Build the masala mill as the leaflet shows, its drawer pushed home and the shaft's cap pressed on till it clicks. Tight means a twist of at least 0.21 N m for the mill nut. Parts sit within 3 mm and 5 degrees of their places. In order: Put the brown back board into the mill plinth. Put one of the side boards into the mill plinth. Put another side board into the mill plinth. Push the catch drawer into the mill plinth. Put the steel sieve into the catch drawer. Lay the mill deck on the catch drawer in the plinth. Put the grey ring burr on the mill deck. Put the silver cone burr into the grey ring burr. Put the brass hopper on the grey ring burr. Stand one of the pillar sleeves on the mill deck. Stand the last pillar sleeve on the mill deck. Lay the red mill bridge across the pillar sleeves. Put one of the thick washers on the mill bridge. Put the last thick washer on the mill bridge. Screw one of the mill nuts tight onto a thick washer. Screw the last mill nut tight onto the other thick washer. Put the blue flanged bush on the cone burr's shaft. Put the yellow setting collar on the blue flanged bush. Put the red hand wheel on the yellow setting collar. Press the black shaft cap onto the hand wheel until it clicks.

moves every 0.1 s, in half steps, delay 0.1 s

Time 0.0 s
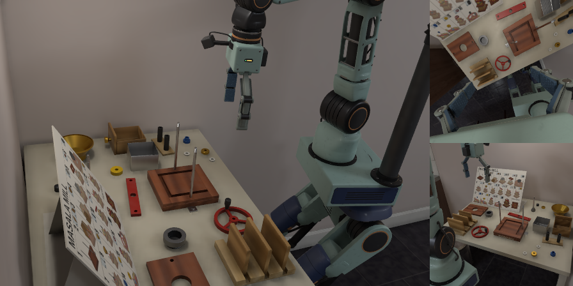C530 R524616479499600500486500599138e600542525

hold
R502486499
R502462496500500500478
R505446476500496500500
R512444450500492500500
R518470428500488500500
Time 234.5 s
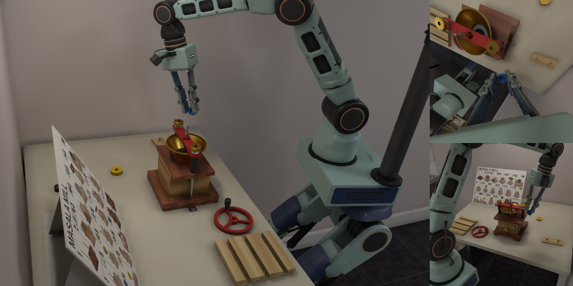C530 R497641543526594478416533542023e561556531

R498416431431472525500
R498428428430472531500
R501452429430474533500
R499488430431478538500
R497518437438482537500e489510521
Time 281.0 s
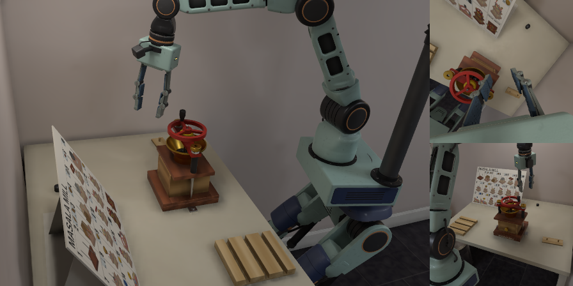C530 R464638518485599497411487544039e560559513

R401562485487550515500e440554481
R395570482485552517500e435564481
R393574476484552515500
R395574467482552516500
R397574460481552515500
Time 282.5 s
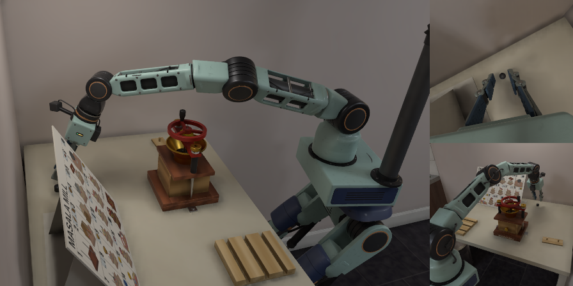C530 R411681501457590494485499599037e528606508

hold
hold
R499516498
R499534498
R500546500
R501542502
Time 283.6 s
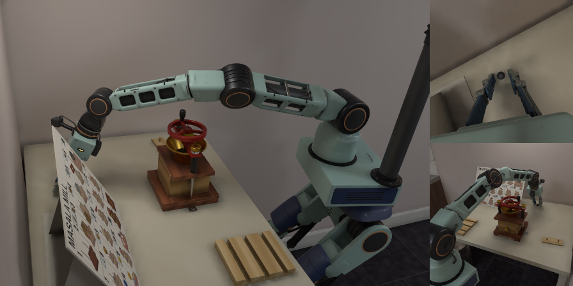C530 R411693501457590494485499599037e527611507

R500500500500500500472
hold
hold
hold
hold
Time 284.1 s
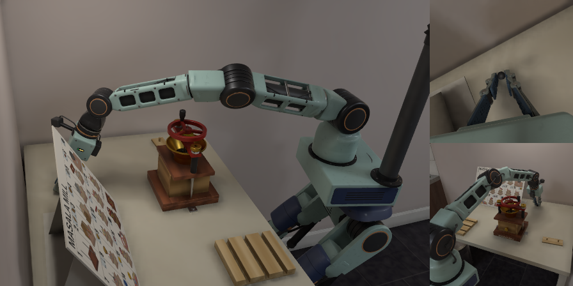C530 R411693501457590494485499599020e527611507

hold
hold
hold
R500476500
R506452501
R528432504500498500500e525432483
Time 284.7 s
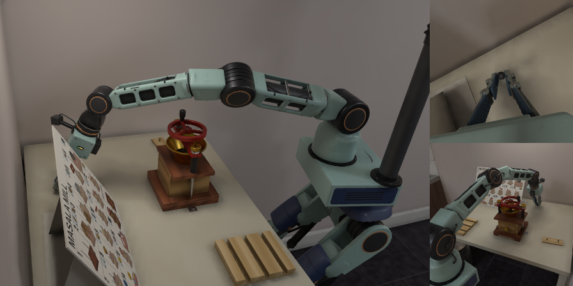C530 R411688501457590494485500599020e527607507

R552428508500496500500e545402476
R575420513502494499500
R592416515500494497500
R599414515500494497500
R597418514502492496500
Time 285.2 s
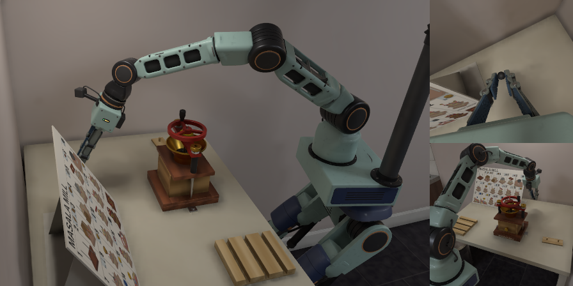C530 R432666504456590491480500598020e545576504

R597418514502492496500
R596416517500492497500
R597414519500492497500
R596416517502492496500
R597416514502494496500
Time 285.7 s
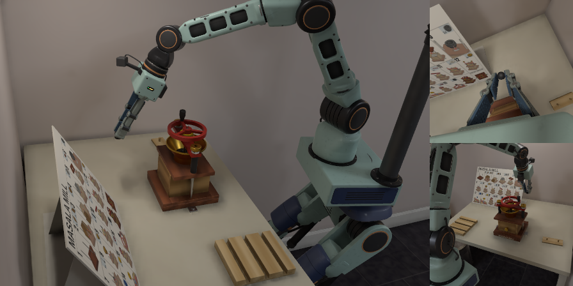C530 R458644508458590488473500596020e571553511

R596414517500494497500
R593418517500494497500
R591422516500492497500
R586436517
R581458517500494497500
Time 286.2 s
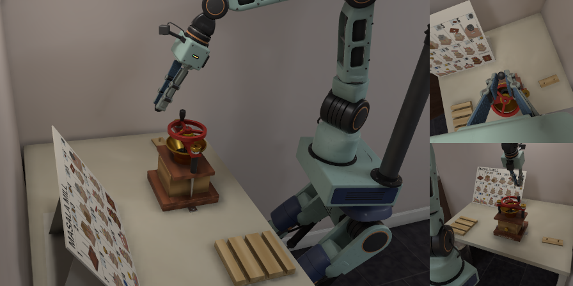C530 R484623511458590486467500594020e598542527

R577496515502494499500
R573530513502494499500
R547552509
R521560504
R506550501
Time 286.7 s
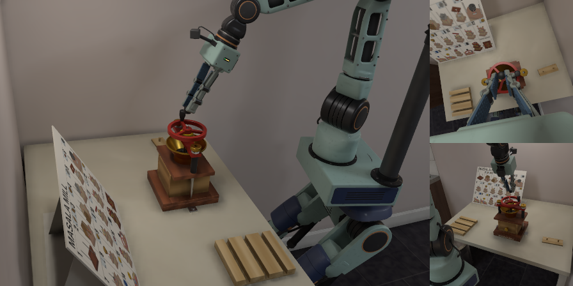C530 R499631514460590484463500593020e610541537

R503534500
R501514502
hold
R500500500
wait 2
R500502500
R500506500
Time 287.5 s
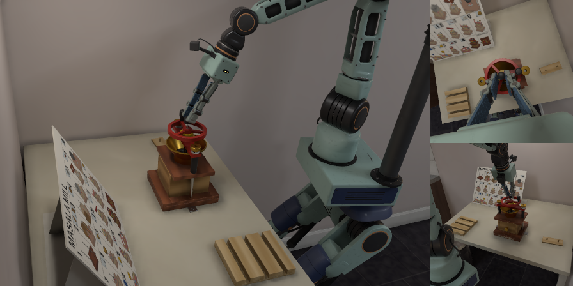C530 R499635514460590484464500593020e608541536

R500510500
R500510500
R500510500
R500512500
R500512500
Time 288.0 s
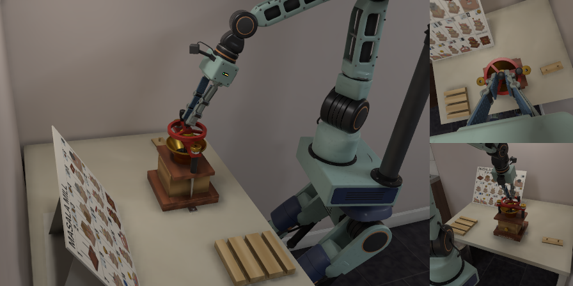C530 R499638514460590484464500593020e607541535

R500510500
R500510500
R500512500
R501514502
hold
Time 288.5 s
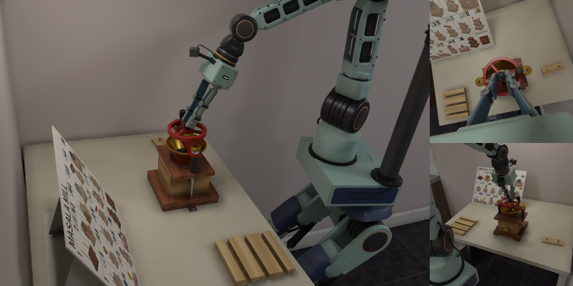C530 R499640514459590484464500593020e607541535

hold
R502506499
R502500499500500497512
hold
hold
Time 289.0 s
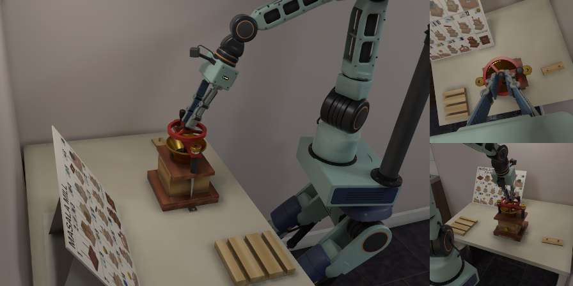C530 R499640514460590484463500593022e607541535

hold
hold
hold
R500480500
R500458500
R503432500e522500529
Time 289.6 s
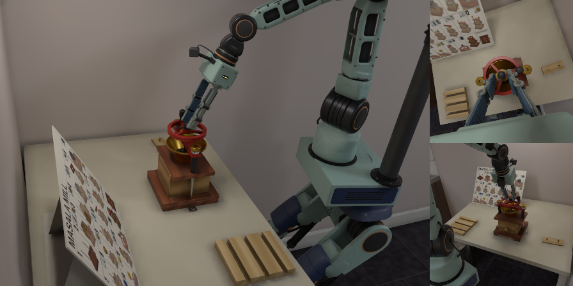C530 R499637514460590484464500593032e609541536

R507420502
R524420505
R539432508502500499528
R543448507
R540462507
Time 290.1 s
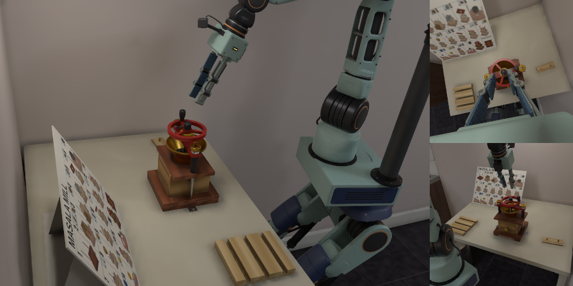C530 R505617515460590484464500593039e619543547

R530476507
R521484504
R510494500
R503498500500500500500
hold
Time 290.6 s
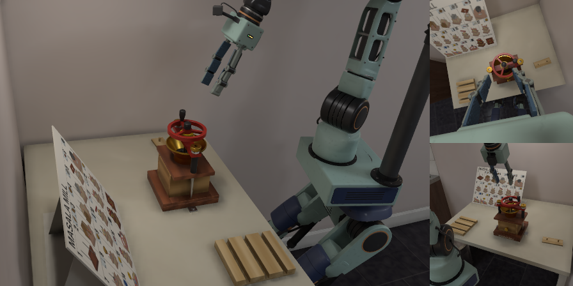C530 R511612516460590484464500593060e624544550

hold
hold
hold
hold
hold
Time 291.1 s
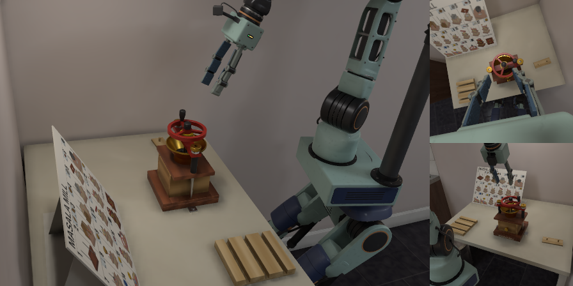C530 R511612516460590484463500593060e624544550

hold
hold
hold
hold
hold
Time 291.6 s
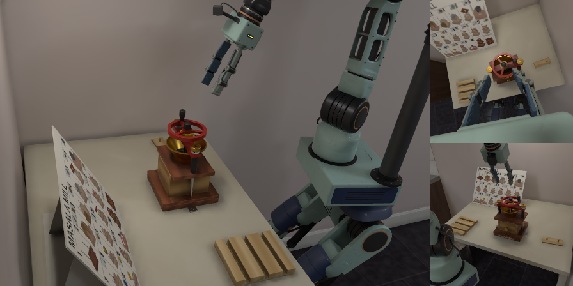C530 R511612516460590484463500593060e624544550

done
